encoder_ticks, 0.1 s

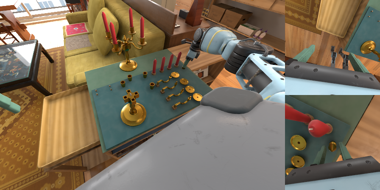R joints 103 56 -78 35 94 -75 -55, 567 -640 49, 12 8 -99, 51 -86 0, 42. L joints 130 47 -76 108 -78 107 -116, 473 224 305, 0 0 -100, 0 -100 0, 110. Torso joints 342. Base. Head -32 54. Camera 198 -39 532, 50 -31 -81, -53 -85 0
3219,2690,1158,2443,3122,1198,1424,42,3525,2581,1186,3282,1165,3267,730,110,342,0,0,2048,1683,2662

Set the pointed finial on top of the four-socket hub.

3195,2667,1167,2406,3126,1219,1404,42,3525,2581,1186,3282,1165,3267,730,110,343,0,0,2048,1683,2662
